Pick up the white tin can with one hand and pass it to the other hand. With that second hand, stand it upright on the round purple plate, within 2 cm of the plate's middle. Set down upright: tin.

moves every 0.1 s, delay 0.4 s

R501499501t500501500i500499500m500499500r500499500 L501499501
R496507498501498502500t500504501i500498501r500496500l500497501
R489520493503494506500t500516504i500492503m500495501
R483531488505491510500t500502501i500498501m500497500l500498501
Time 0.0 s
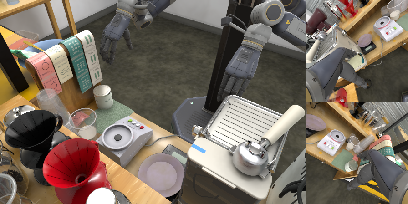C546 R467618430500600500442500419096t515488623i521606624m504606625r487607622l472604602e484618510 L559619382500600500558500581096t515512623i521394624m504394625r487393622l472396602e645600384

R479536485506490512500l501498501
R479537484506490512500
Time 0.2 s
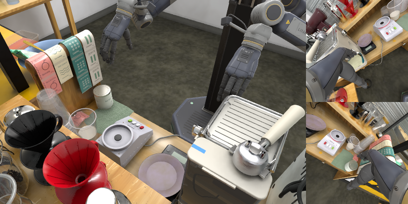C546 R467619430499600500443500418096t515489623i521604625m504606625r487605622l472604603e485618510 L559619382500600500558500581096t515512623i521394624m504394625r487393622l472396602e645600384

R480536484505489512500l500499501e502502499
R482532486504490511500
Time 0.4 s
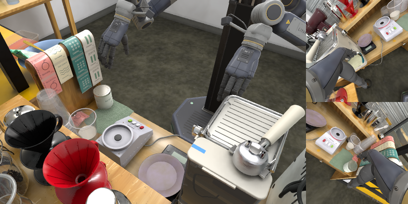C546 R462626427492600504449499414089t515497626i521600626m504603626r488603622l472601603e486620511 L559619382500600500558500581096t515512623i521394624m504394625r487393622l472396602e645600384

R485528491504493509500
R491519495502495505500l500501499
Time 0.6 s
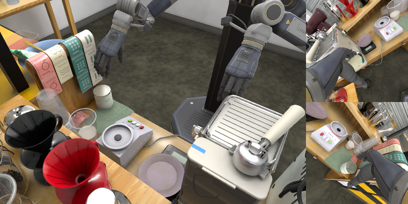C546 R457635423483598508455500411095t515493624i521602626m504603625r488603622l473600604e487621511 L559619382500600500558500581096t515512623i521394624m504394625r487393622l472396602e645600384

R497507498
hold
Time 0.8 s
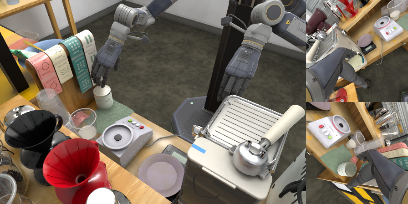C546 R454640421476597510461500408096t515492624i521602625m504603625r488603622l472601604e487621511 L559619382500600500558500581096t515512623i521394624m504394625r487393622l472396602e645600384

hold
hold
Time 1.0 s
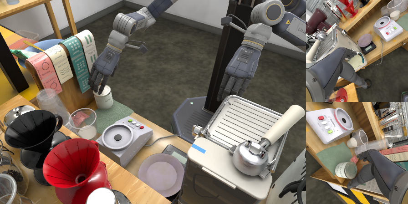C546 R450647419470595511466500406096t515492624i521602625m504603625r488603622l472600604e488622510 L559619382500600500558500581096t515512623i521394624m504394625r487393622l472396602e645600384

hold
R501499501
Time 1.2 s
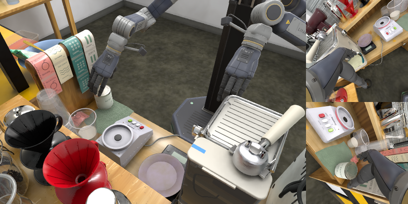C546 R450647419469595511467500406096t515492624i521602625m504603625r487603622l473598605e488622510 L559619382500600500558500581096t515512623i521394624m504394625r487393622l472396602e645600384

R501498501
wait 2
R500501501 L500500501500500501500t500499500i500501500m500501500r500501500
R497512502 L498500503501498504500t500497501i500502501r500504500l500503501
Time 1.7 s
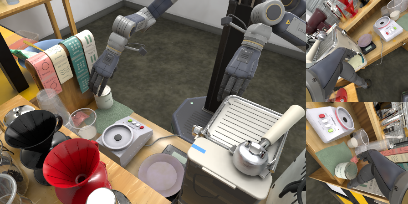C546 R450647419469595511467500406096t515492624i521602625m504603625r487603622l473598605e488622511 L559619382500600500558500581096t515512623i521394624m504394625r487393622l472396602e645600384

R493523503 L496501506502496508500t500485504i500508503m500505501
R492525503 L494501508503495511500t500498501i500502501m500503500l500502501
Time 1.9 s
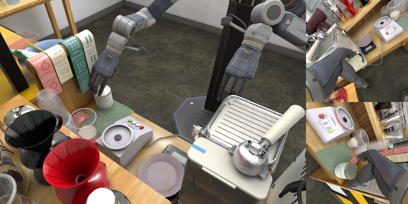C546 R450647419469595511467500406096t515492624i521602625m504603625r488603622l473598605e488622510 L559619382500600500558500581096t515512623i521394624m504394625r487393622l472396602e645600384

R493523503t500504500i500498500m500496500r500496500l500495502 L492502509504494513500l500502501
R495517503t500512500i500490500m500488500r500488500l500488504 L492502510504494514500
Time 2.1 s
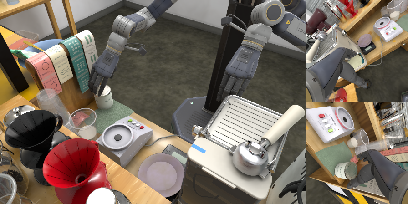C546 R449649419469595511467500406096t515492624i521602625m504603625r487603622l473598605e488623511 L559619382497600501557501582096t515511623i521396625m504394625r488395622l472396603e645601384

R497512503t500512500i500489500m500488500r500488500l499488503 L492502510503494514500
R498506502t500511500i500490500m500488500r500488500l499488501 L491502510503494514500
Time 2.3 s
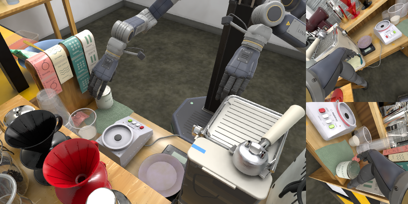C546 R447655419470595511467500406096t515492624i521602625m504603625r488603622l473598605e490625512 L557620384489599503554504584089t515503626i521400626m504397626r488397622l472398603e645604386

Rt500511500i500490500m500488500r500488500 L491503510504494514500e503520515
Rt500512500i500502500m500501500r500488500e497497500 L491503510504494514500e503520516
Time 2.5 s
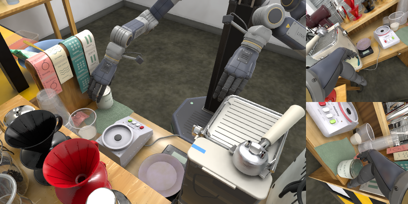C546 R446659420470595511467500406087t515496625i521598626m504598625r488598622l473591608e491626512 L554620386478597505549506587095t515508624i521398626m504397625r488397622l472400604e646609389

Rt500507500i500499500m500500499r500499500l500509499 L490503510504494513500
Rt501521498i500491500m500496499 L489503510504494513500
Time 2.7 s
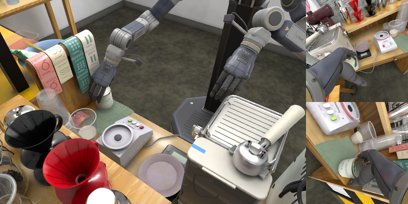C546 R445661420469595511467500406072t515504624i521592626m504591625r488590622l473583611e492626512 L552621388468594506544509589096t515509624i521398625m504397625r488397622l472400604e647615392

Rt502532495i499481500m500489499 L489503509504494514500
Rt503535494i499479499m500487499r500501500 L489503509503494514500
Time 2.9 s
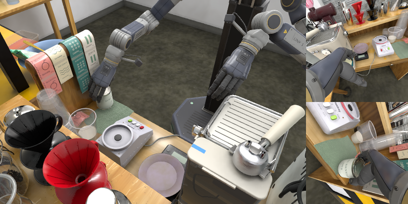C546 R445661420469595511467500406068t515505624i521589626m504588626r488584622l473579610e492627512 L550621390460591507540510591096t515509624i521398625m504397625r488397622l472400604e648617394

R503497499t503535493i499477499m501485499r500495500l500498500 L488503510503494514500
R507487497500503500500t503535493l500497500 L487504510504494514500e497519527
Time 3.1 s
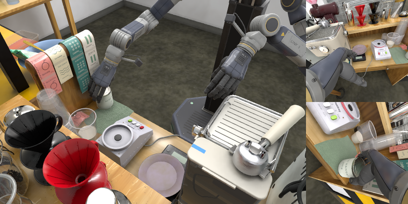C546 R445661420469595511467500406068t515508624i521591626m504590625r487584622l472587610e491626513 L546622392448585508534511593096t515509624i521398625m504397625r488397622l472400604e648624400

R513476495500506500500 L487504510504493513500e497518528
R523469492499511500500t502536492r500499500 L487504510504493513500e495518531
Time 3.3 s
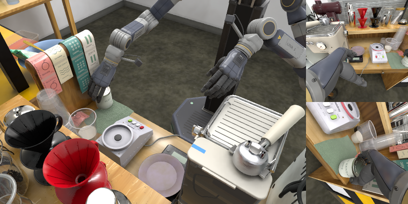C546 R445661420469595511467500406066t515510624i521591626m504590625r487585622l473588609e491626513 L543622394439579508528512595096t515509624i521398625m504397625r488397622l472400604e647629406

R533468489499516499500 L487504510504494514500e495518533
R537472487499518499500 L487504509503494514500e495516533
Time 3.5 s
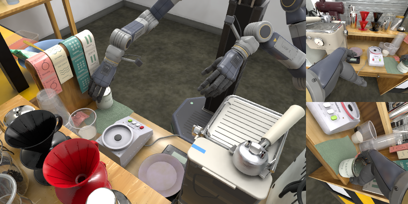C546 R446660420470595511466500406066t515510625i521591626m504590625r487583622l473587610e491626513 L541623396433574507524512596096t515509624i521398625m504397625r488397622l472400604e647632410

R537476487499518499500 L487504508503494513500
R538480488500518499500 L488503508503495511500
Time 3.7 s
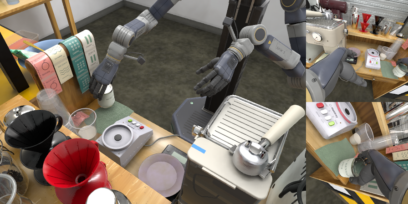C546 R451653418471595513458500409066t516509625i521591626m504589625r487582622l473585609e490624509 L536624398424564505516511598096t515509624i521398625m504397625r488397622l472400604e646638419

R540482489500519499500t500536492i499477498 L491502507502497508500
R542482489499519499500 L496501504501498505500
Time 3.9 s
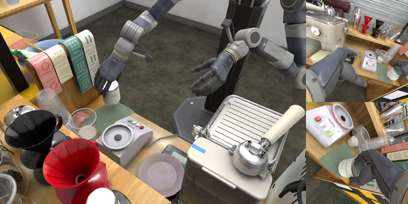C546 R459647415474595516446500416065t516510625i521591626m504589626r487582622l473585609e490624503 L533624400417556503510510599096t515509624i521398625m504397625r488397622l472400604e645641427

R544482488499518499500
R546482488499518498500e513487460
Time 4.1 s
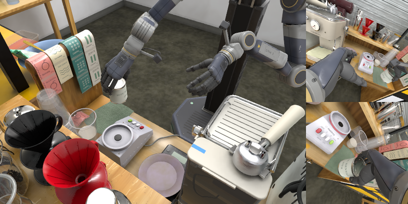C546 R467643413478596519435500424065t516510625i521591626m504589626r487582622l473585609e491622495 L530625402412548501505508600096t515509624i521398625m504397625r488397622l472400604e643644433

R546482488499516498500e510480461
R537484487498509499500e486456471
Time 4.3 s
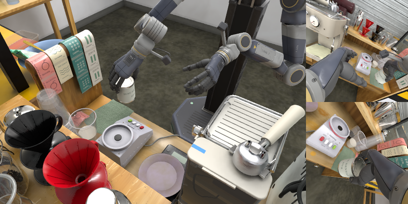C546 R476639410482596522424500435065t516510625i521591625m504589626r487582622l473585609e493621487 L528625403411545500504507600096t515509624i521398625m504397625r488397622l472400604e643644435

R520492495500506499500e466434486
R506497505501508499500e476450493
